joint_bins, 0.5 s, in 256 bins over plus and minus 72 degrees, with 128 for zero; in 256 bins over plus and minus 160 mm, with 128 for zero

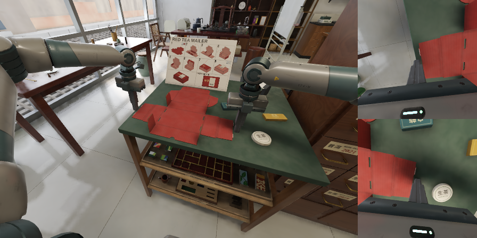R joints 101 31 -97 100 -82 89 -108, 605 -139 12, 0 -4 -100, -5 -100 4, 0. L joints 115 46 -122 89 106 -79 28, 656 369 12, 0 4 -100, -14 -99 -4, 0. Torso joints 520. Base. Head 13 41. Camera 137 19 434, 74 17 -65, 22 -98 0

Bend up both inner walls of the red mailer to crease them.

128 127 128 127 129 128 128 0 128 127 129 129 128 128 129 0 128 128 128 128 128 128
